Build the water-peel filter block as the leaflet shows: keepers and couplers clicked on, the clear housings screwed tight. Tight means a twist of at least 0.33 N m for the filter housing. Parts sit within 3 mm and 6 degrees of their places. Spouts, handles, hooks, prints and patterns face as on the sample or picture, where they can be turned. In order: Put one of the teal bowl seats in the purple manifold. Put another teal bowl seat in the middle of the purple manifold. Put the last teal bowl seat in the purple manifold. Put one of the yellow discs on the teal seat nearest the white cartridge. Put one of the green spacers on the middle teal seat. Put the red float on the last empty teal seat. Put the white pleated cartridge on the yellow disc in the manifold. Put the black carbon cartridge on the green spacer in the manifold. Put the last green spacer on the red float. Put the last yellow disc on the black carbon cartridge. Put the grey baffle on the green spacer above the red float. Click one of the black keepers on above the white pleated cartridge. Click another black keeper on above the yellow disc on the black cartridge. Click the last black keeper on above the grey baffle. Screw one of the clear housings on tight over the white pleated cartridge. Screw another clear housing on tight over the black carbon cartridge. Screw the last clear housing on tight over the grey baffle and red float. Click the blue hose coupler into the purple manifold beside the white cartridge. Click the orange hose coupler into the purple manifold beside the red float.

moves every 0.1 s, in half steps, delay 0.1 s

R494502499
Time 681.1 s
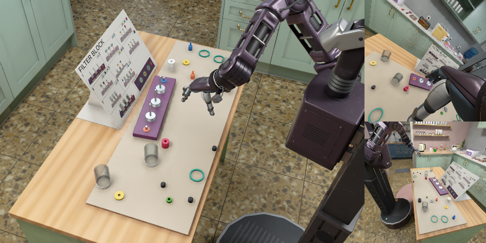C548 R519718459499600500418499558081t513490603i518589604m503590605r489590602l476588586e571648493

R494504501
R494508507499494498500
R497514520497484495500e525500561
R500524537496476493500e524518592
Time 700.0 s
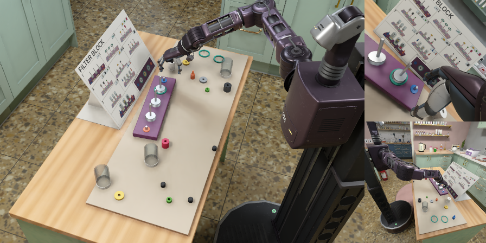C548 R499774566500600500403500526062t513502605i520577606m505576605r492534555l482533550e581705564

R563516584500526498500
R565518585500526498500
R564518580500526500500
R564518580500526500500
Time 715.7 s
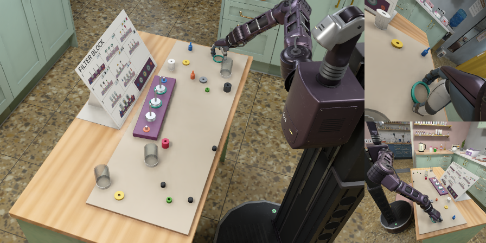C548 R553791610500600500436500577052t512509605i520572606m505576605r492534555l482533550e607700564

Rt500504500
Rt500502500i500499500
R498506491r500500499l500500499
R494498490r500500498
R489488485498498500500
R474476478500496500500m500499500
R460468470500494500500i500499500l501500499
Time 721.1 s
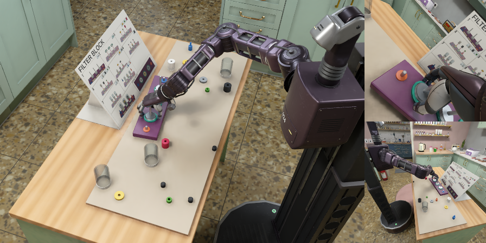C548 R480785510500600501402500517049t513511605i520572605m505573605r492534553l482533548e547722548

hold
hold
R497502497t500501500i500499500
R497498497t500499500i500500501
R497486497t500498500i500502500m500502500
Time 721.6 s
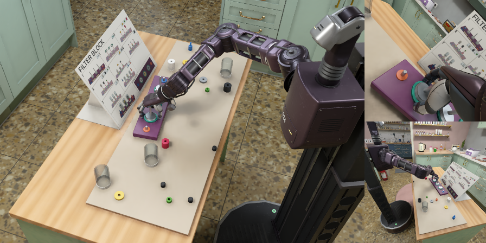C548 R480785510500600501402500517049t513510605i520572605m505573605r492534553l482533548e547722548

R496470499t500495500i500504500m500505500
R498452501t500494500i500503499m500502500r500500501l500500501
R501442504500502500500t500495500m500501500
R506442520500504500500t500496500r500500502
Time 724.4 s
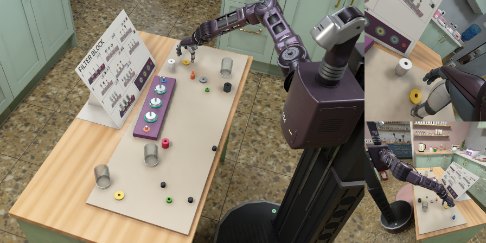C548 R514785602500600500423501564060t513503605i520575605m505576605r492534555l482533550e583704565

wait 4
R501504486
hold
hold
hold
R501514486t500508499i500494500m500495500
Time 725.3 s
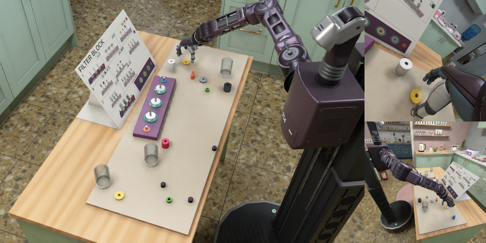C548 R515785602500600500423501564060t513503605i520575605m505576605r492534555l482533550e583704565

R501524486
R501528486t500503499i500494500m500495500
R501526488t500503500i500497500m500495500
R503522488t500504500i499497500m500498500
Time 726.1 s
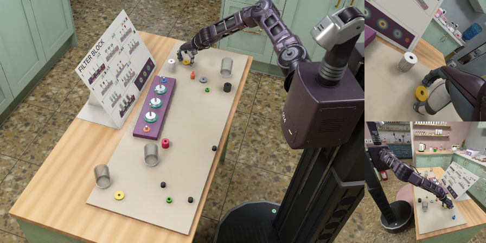C548 R515791602500600500423500564043t513512604i520567605m505569605r492534555l482533550e581706564

Ri500501500
Rt500504500i500495500m500495500
Ri500495500
hold
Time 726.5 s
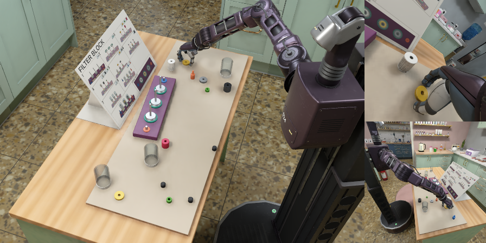C548 R515791601500600500423500564041t513513604i520566605m505566605r492534555l482533550e581707564

Rt500504500i500495500m500495500
Ri500495500m500495500
Rt500503500
Rt500503500i500494499m500495500
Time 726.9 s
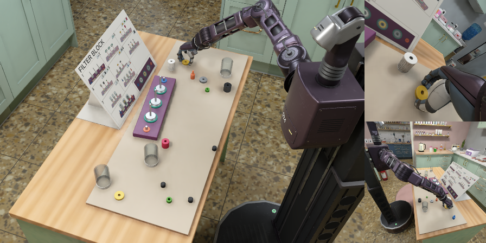C548 R514791602500600500423500564033t513517604i520565606m505560605r492534555l482533550e581706564

R503508486t500499500m501500500
Ri500494500m500501500
Ri500496500
Ri500496500
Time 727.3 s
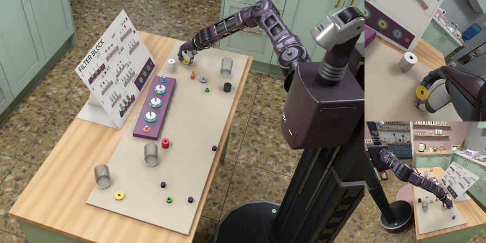C548 R515791602500600500423500564030t513517604i520560605m505560605r492534555l482533550e581707564

Ri500495500
hold
Ri500494500
Ri500493499
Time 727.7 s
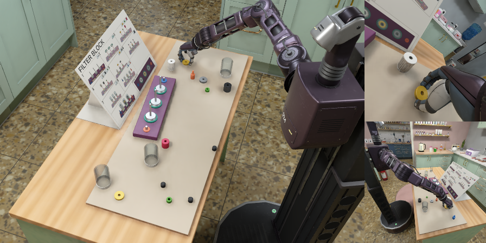C548 R515791602500600500423500564031t513516604i520559606m505560605r492534555l482533550e581706564

Ri500492499
Ri500495499
Rt500505500i499495499m500498500r500500499
R502506484r500500498l500500498
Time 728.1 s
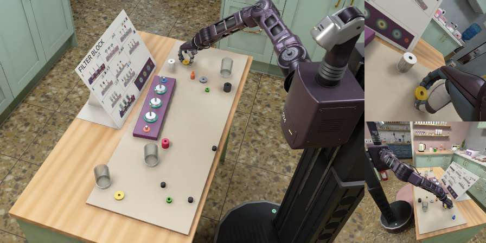C548 R515791602500600500424500564030t513516604i521557606m505560605r492534555l482533550e581706564

R502498482
R500486482t501505499i499494498m500498499r500500498
R495468476500498500500i499494499m500498499r500500498l500501498
R489454467500494500500i499495499
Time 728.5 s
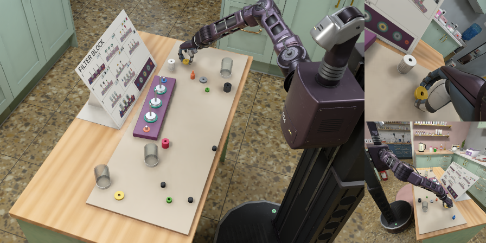C548 R514788601500600500423500564028t512517605i520556606m505558605r492534553l482533548e582706565

R480448452499490498500m500499500r500500498
R471448440499486498500
R462454425500484500500
R456462414500482500500
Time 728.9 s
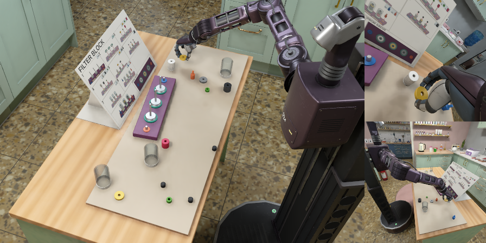C548 R510776592500600500419500558028t512517604i520556606m505558605r492534551l482534546e585702565

R454466407500478500500
R452470407500478498500
R452470407499478498500
R451470409498478500500
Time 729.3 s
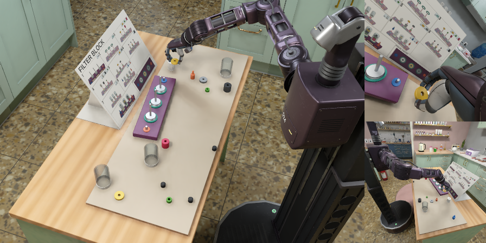C548 R500768573500600501411500545028t513517604i520556606m505558605r492534551l482534546e583703565

R454474414500480500500
R459480419500482500500
R465492430498484500500
R471504446498488500500
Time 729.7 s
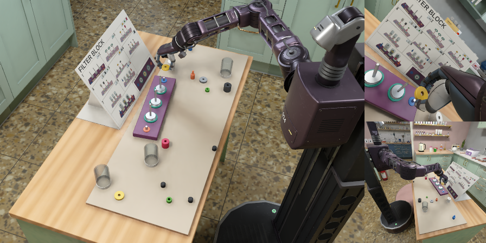C548 R491762556499600501405499532028t513517604i520556606m505558605r492534551l482534546e575706563

R480510463500492500500
R487510476500494500500
R493508486
hold
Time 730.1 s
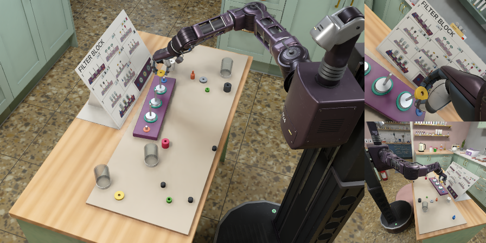C548 R488763550499600500404499526028t513517604i520556606m505558605r492534551l482534546e570708562

hold
hold
hold
R497504497500500498500
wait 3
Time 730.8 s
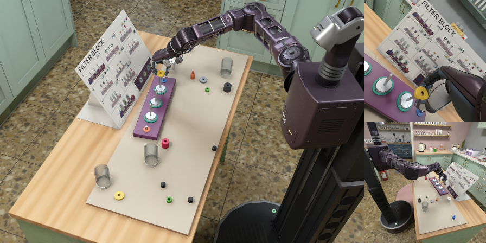C548 R487764549500600500404500527028t513517604i520556606m505558605r492534551l482534546e570708562

hold
R499504496
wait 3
R497510495
R495516495
R495520495
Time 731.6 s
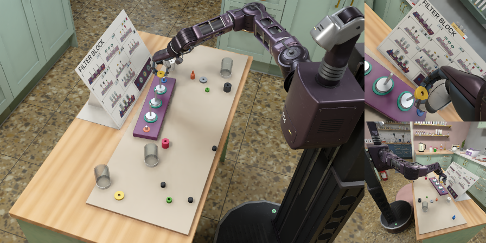C548 R488765549500600500404500527028t513517604i520556606m505558605r492534551l482534546e570708562

R497522497
R499528498
R499536496
R499544496
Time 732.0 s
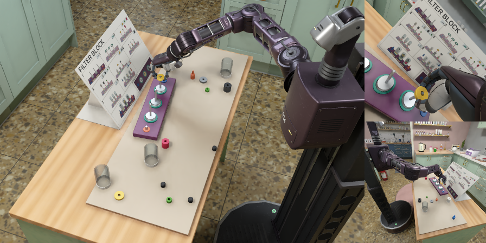C548 R487769549500600500404500526028t513517604i520556606m505558605r492534551l482534546e569710561

R499550496
R499548496
R499538498
R499528498
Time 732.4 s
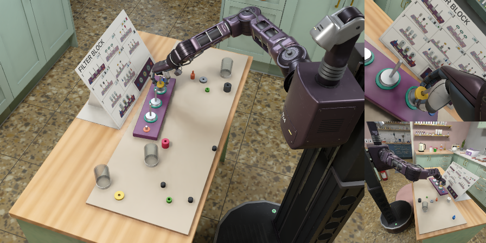C548 R487779549500600500404500526028t513517604i520556606m505558605r492534551l482534546e567712561

R499518496
R499510496
hold
hold
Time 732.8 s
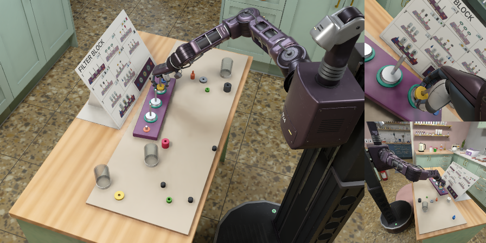C548 R487781549500600500404500526028t513517604i520556606m505558605r492534551l482534546e567713560

hold
Rt500503500i500498500m500499500
R497498495t500499500i500499500m500499500
R499484496t500498500i500502500m500502500
R499468496t500496500i500504500m500505500
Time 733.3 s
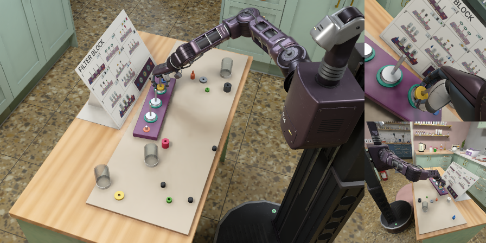C548 R487781549500600500404500527028t513517604i520557606m505559605r492534551l482534546e567713560

R501448496t500494500i500511499m500507500r500500501l500500501
R502434499t500498500i500509499r500500502l500499502
R513438499i500505499r500500504
R525452500l501499502
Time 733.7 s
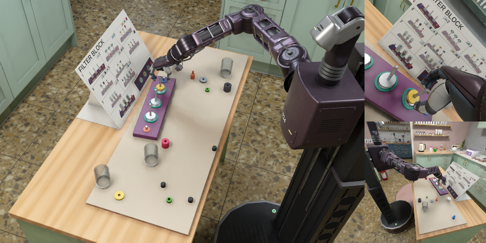C548 R488770549500600500404500527041t512512604i520566606m505565605r492534552l482534547e569710562

R543472502i500499500
R558494505l500500501
R576520507l500500501
R586538508r500500501
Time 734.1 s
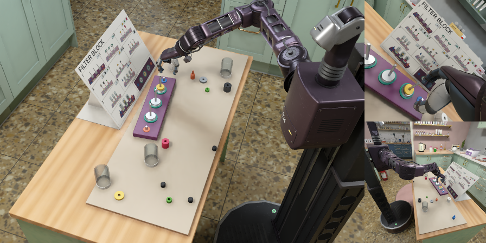C548 R497763551500600500404500527040t513513604i520566605m505566605r492534555l482533549e579704564

R592552509e590456502
R592558509e582464499
R590558509
R586556508
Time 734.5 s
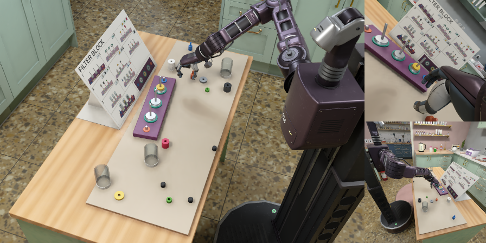C548 R517772554499600501404499527040t513513604i520566605m505566605r492534556l482533550e593698565

R575550505
R559540503e557496493
R539528501e549504493
R520518501e543506493
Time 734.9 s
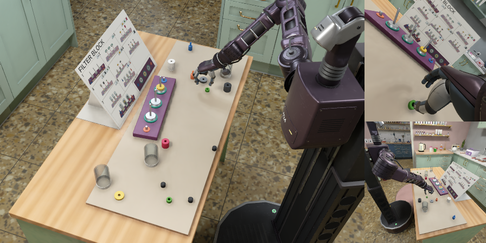C548 R534782556500600500404500526040t513513604i520566605m505566605r492534556l482533550e603696564

R507508497e530500495
hold
R497502497
hold
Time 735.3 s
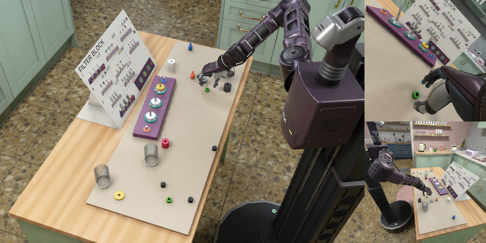C548 R537784556500600500404500526040t513513604i520566605m505566605r492534556l482533550e606697564

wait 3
R495502497
hold
R494500499
hold
R495502497
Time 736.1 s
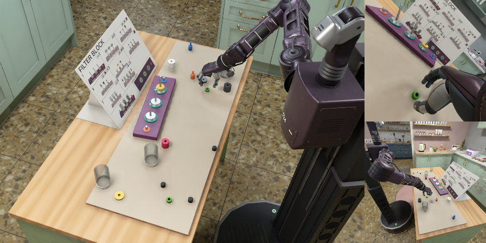C548 R537784557500600500404500526040t513513604i520566605m505566605r492534556l482533550e606697564

hold
R497504495t500505500i500495500m500495500
R495512495
R495520497t500501500i500499500m500499500
R495526497t500506499i499498500m500497499r500500499e519520498
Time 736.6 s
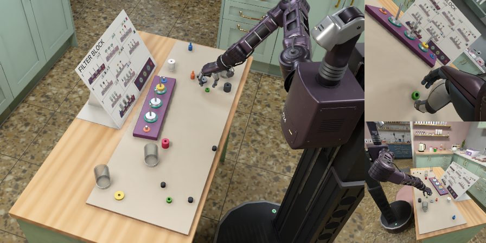C548 R537785557500600500404500526034t513516604i520562605m505562605r492534556l482533550e605698564

R495526495t500499500i499500500m500499500r499500500
R497522495t500505499i500496499m500496499r500500499
R499516496t501510498i500494499m500494499r500500497l500500498
Rt500503500i500499500m500499500r500499500l501500500
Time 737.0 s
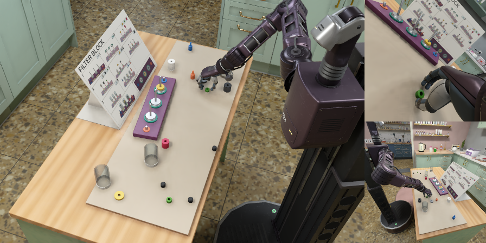C548 R536790557500600500404500526030t513518604i519561605m505560605r492534555l482533550e604702564

Rt500497501i500502501m500502501r500500501l500500501
R497502497
hold
Rt500504500i500495500m500495500
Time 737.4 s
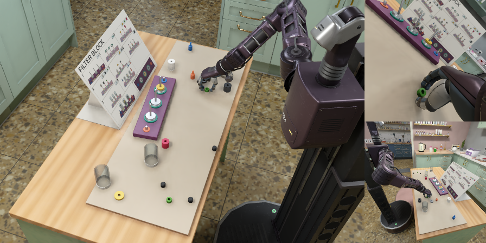C548 R536791557500600500404500526027t513520604i520560605m505560605r492534555l482533550e604703564

hold
Rt500505500i500494500m500495500
Rt500504500i500494500m500495500
Rt500503500i500494500m500495500
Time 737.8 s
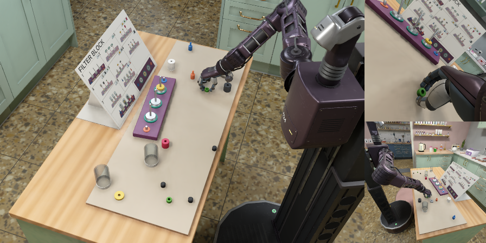C548 R536791557500600500404500526019t513523604i520556605m505555605r492534555l482533550e604703564

Rt500503500i500494500m500495500
Rt500499500i500499500m500494500
Rt500502499i500498499m500499499
Rt500507498i499496498m500498498r500500499l500500498
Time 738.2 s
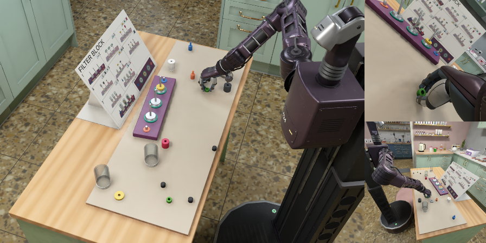C548 R536791557500600500404500526014t513524605i520551606m505550606r492534556l482533550e604703564

Ri500497499m500500499r500500497l501500498
R495500497t500506499
R493494494t501505499l501500498
R487484493i499497499m500498499r500500498
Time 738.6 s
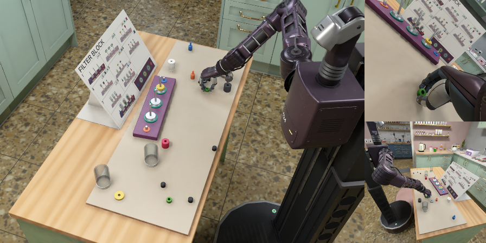C548 R536791557500600500404500526013t512525604i520551605m505551605r492534553l482533549e604703564

R476472488m500497499l500500498
R463464483
R444462477t501505499r500501499l500501499
R425460470r500501499
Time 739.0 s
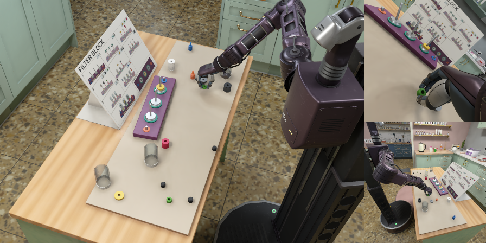C548 R532785555500600500404500526013t513525604i520551605m505551605r492534551l482533547e602700565

R414460464t500506499l500501499
R412460461
R413458457r500500499
R414460455
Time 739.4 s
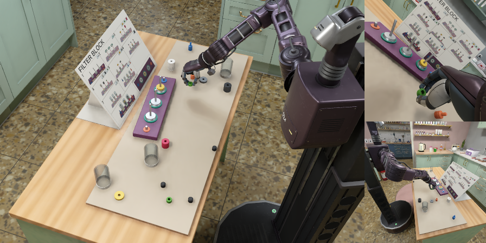C548 R516775549500600500404500526013t513525605i520551605m505550605r492535551l482534546e590702565

R416460454i499496499
R417462452
R423466453t501507498
R430474455l500500499
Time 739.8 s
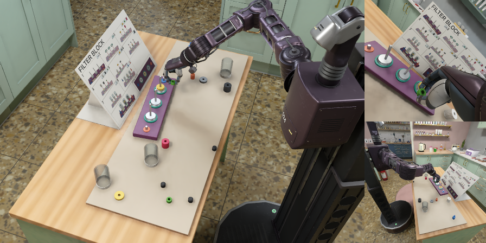C548 R498766539500600500404500527013t513525605i520551605m505550605r492535550l482534545e574706563

R442488460i500496499r499501499
R454502467
R468508478
R479508485
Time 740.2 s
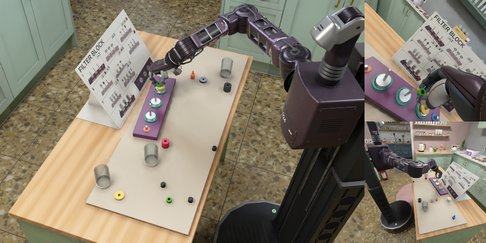C548 R486763531500600500404500526012t513526604i520551606m505551605r491535549l482534544e561709558

hold
hold
R499504498
hold
